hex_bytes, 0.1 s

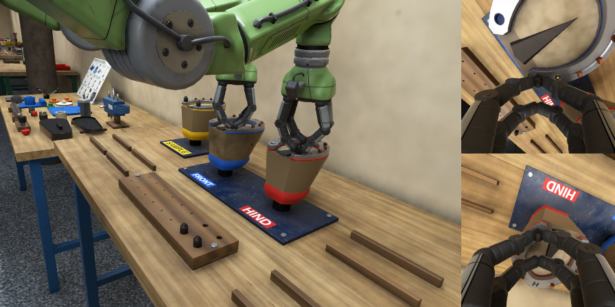R 152 181 602, 6 99 10, -86 0 50, 7, tips 18 -11 145, 18 12 146, -18 5 143, -18 -5 143. L 17 183 731, 0 99 -12, 100 1 8, 6, tips 19 11 145, 18 -11 146, -18 -5 143, -18 4 143. Base. Camera 346, 2 33 94, 100 -6 0

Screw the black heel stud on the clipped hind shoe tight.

8017D980284D80FAA7FFF7FE7FE81780081881780080D8128007F380E800800800800800800FFF800800800800800800800800800800800800800800800
